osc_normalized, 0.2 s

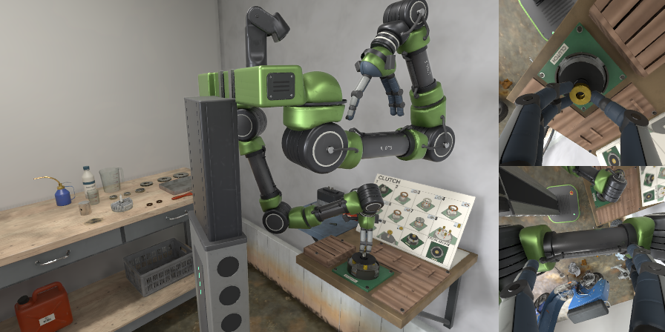R 261 -220 1487, 0 0 -100, 100 0 0, 126, tips 0 -75 146, 12 74 147, -12 74 147. L 446 -18 954, -1 -1 -100, 59 81 -2, 23, tips 0 20 145, 12 -21 146, -12 -19 146. Base. Camera -311 -839 1576, 34 90 -27, 93 -36 -4

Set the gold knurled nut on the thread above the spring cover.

[0.000, 0.000, 0.000, 0.000, 0.000, 0.000, -1.00, 0.000, 0.000, 0.000, 0.000, 0.000, 0.000, 0.000, 0.000, 0.000, 0.006, -0.006, -0.018, -0.025, 0.009, 0.000, 0.88, 0.000, 0.000, 0.000, 0.000, 0.000, 0.000, 0.000, 0.000, 0.000, 0.000, 0.000, 0.000]
